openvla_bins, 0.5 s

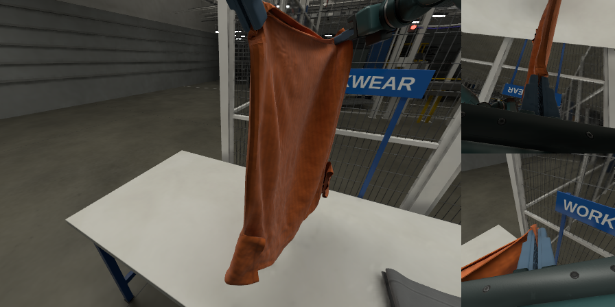R 299 -310 483, -25 -18 95, 93 -32 18, 3. L 26 -163 211, 51 43 74, -72 -26 64, 3. Base. Head 0 28. Camera 1456, 0 -88 -47

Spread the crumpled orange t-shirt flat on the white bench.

128 128 128 128 128 128 2 128 128 128 128 128 128 1 118 103 136 128 128
